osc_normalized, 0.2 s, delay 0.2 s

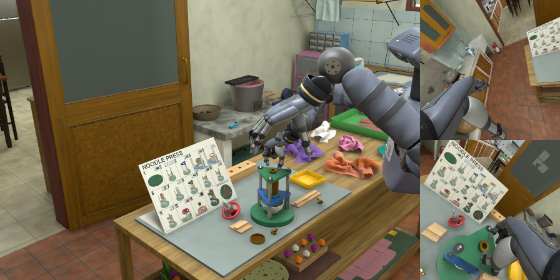R 512 -161 236, 3 -2 -100, 85 -52 3, 23, tips 15 20 124, 15 73 125, 7 43 73, -10 40 65, -21 40 59. L 414 475 579, 0 0 -100, -100 0 0, 96, tips 15 12 123, 21 -106 124, 4 -106 125, -13 -107 122, -28 -104 102. Base. Camera 317 1412 978, 25 -89 -37, -97 -26 -3

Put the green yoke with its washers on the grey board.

[0.001, 0.001, -0.027, 0.000, 0.000, 0.000, 0.60, 0.000, 0.000, 0.000, 0.000, 0.000, 0.000, 0.000, 0.000, 0.000, 0.000, 0.000, 0.000, 0.000, 0.000, 0.000, 0.000, 0.000, 0.000, 0.000, 0.000, 0.000, -1.00, 0.000, 0.000, 0.000, 0.000, 0.000, 0.000, 0.000, 0.000, 0.000, 0.000, 0.000, 0.000, 0.000, 0.000, 0.000, 0.000, 0.000, 0.000]
